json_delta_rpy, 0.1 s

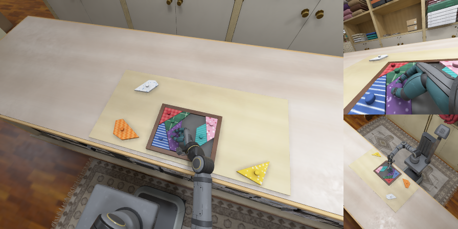R 471 -79 935, 8 82 -56, 100 -10 1, 5, tips 14 26 104, 14 48 105, 5 38 53. Base. Camera 214 -198 1642, 44 20 -88, 29 -96 -7

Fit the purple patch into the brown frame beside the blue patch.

{"arm": {"position": {"x": -0.2, "y": 0.3, "z": -2.4}, "grip": 0.00, "thumb": {"thumb_x": -2.1, "thumb_y": -0.4, "thumb_z": 0.2}}}
